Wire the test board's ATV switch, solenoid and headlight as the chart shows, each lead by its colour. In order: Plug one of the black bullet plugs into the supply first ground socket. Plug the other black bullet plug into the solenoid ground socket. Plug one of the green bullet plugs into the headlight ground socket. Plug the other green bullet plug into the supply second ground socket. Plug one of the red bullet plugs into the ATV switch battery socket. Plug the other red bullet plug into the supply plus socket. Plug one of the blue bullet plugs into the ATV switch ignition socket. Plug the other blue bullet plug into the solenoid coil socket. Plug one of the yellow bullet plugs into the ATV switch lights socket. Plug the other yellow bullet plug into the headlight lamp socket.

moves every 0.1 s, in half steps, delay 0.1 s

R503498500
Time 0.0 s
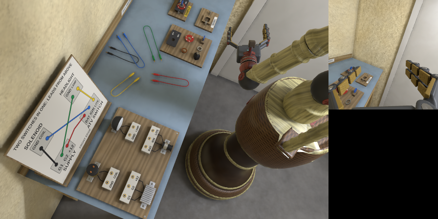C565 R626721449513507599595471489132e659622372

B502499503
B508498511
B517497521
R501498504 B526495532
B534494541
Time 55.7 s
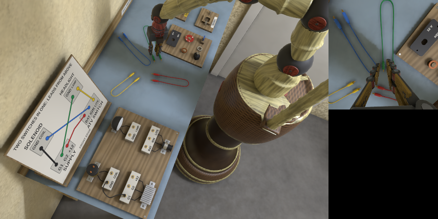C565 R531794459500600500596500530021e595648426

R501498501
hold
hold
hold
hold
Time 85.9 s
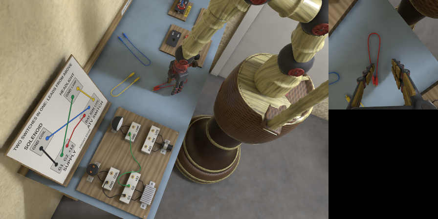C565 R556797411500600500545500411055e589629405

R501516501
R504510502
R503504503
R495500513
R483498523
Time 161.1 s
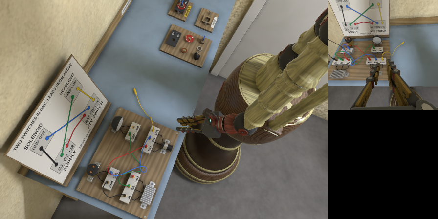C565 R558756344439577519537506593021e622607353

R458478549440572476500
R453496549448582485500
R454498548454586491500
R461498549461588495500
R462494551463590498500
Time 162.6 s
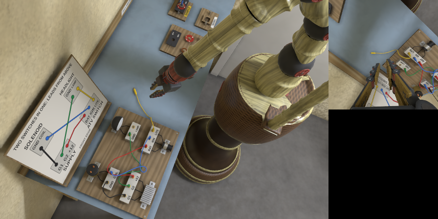C565 R527753381474596512523518404021e605601384

R463532545477594502500e438536519
R463544545477594502500e434546523
R464558547477594499500e425554522
R465572545479592495500e415566526
R468592543481586491500e404582528
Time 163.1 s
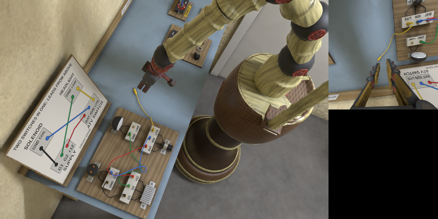C565 R517765392484598510444499417021e591609389

R470604538482578489500
R479606530485562487500
R486592523486546488500
R494566514492528491500
R500540508496516496500
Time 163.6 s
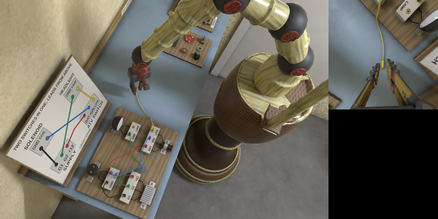C565 R510790400499600501408500461021e570631397

R501514501
R503502500
hold
hold
hold
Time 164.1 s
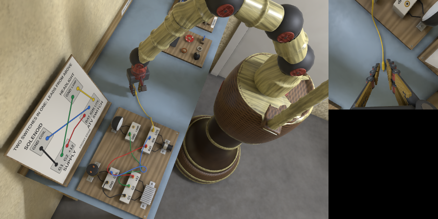C565 R510794400500600500406500465021e566636398

hold
hold
R504496502
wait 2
R503510500
R504522502499502501500
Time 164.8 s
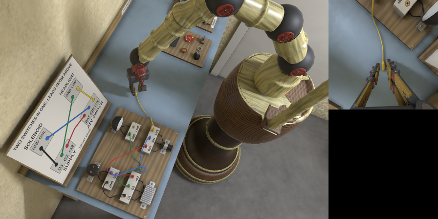C565 R510794401500600500407500464021e566636398

R506532500
R504530502
R503524500
R501514501
hold
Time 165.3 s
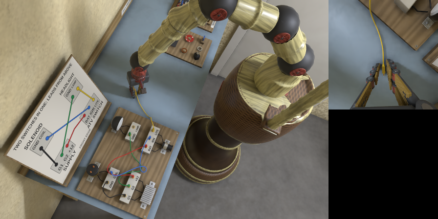C565 R510802401500600500406500465021e563641399

R504502502500500500490
R504502502500500500490
R504502502500500500490
hold
R504502502499500499482
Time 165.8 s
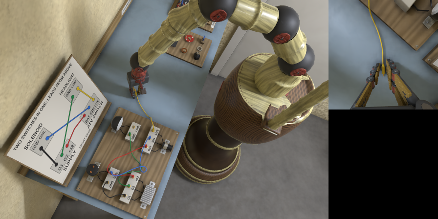C565 R510802401500600500406500465017e563642399

hold
hold
hold
hold
R506500500500500500500
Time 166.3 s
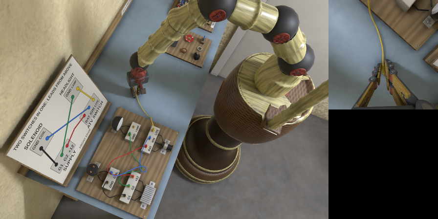C565 R510802401500600500406500465010e563642399

hold
R506500500
hold
hold
R506482500
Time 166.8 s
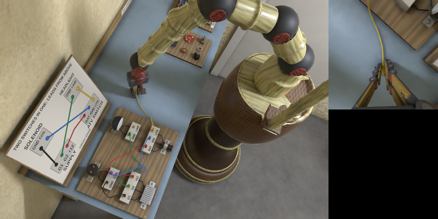C565 R510802401500600500406500465009e563642399

R506458497499502501500
R502422487491510511500
R503398473484520518500
R506400459475528520500
R511418447471532521500
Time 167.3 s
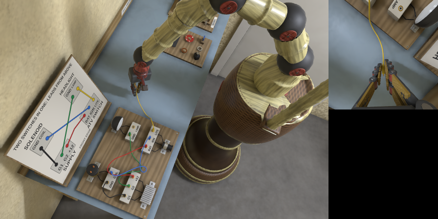C565 R510790398493600495404492472009e570631399

R511436441468534521500
R514450433467536517500
R519460423464536514500
R528470412463536513500
R536480397457538509500
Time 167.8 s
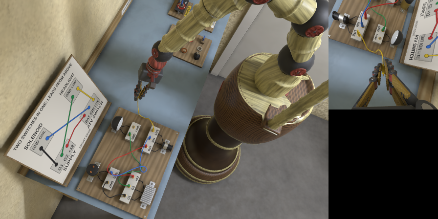C565 R513774382473593475404473505009e587620397

R541492381449542506500
R531508374439544502500
R511524387433540501500
R471544429436530501500
R442554472446520500500
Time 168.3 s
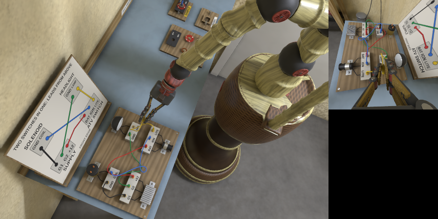C565 R519774353455574450415482549009e599630391

R440544503463510501500
R460526512480504502500
R483508511491502502500
R497502506496502501500
hold
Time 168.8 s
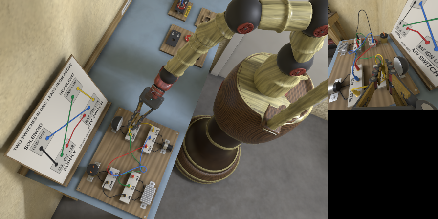C565 R507784351450558435420497559009e586648395

hold
hold
hold
R501496501
hold
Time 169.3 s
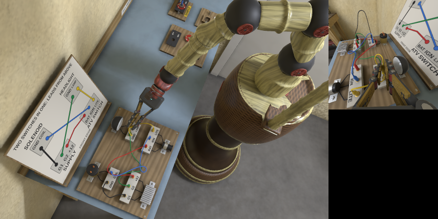C565 R507785352450557435420497560009e585649396

hold
R504494499
hold
hold
hold
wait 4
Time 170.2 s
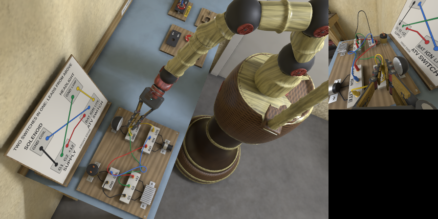C565 R507784351450557435420497560009e585649396

hold
R496496498
R489496497
R486502494
R490510493
R500516497
R506514503
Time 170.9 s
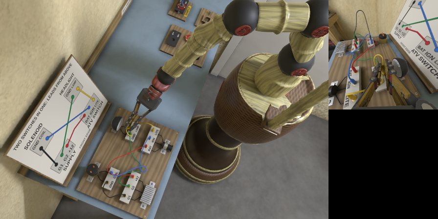C565 R504785350450557435420497560009e584651395

R518510511
R528504515
R535498520
R533494521
R514492509
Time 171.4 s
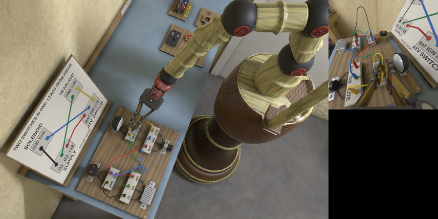C565 R508788352449557436420497560009e585652396

R493490495
R482488486
R485490489
R493492495
hold
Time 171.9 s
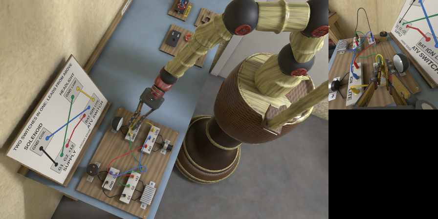C565 R507787352450557435420497560009e585651396

hold
hold
R503496500
hold
hold
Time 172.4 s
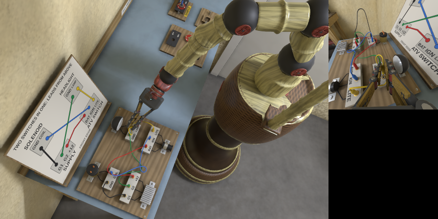C565 R507786352450557435420497560009e585651396

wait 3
R503504500
R503510500
R503514500
R503510503
R505504506
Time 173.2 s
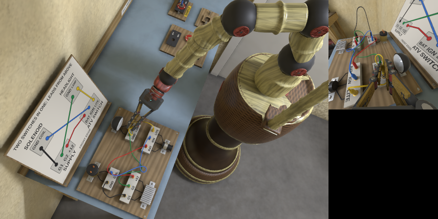C565 R507789352450557435420497560009e583653396

R508502509
R512500513500500500500
R518498519
R520498522
R520500522
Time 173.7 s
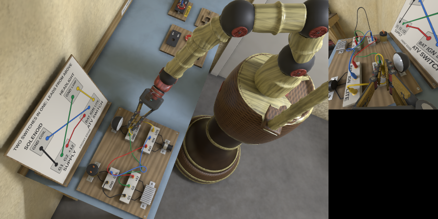C565 R508789353449556434420497560009e584653397

R518504516
R512508510
R508514506
R507520505
R508526503
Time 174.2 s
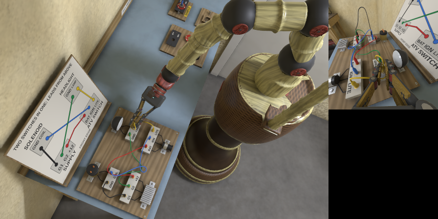C565 R510789355449556434420497560009e584653399

R508528503
hold
hold
hold
hold
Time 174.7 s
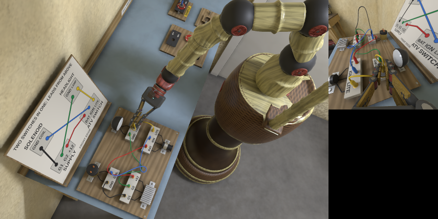C565 R510790355449555434420497559009e583656399

hold
hold
hold
R506510503
R503500503504500496512
R501498501
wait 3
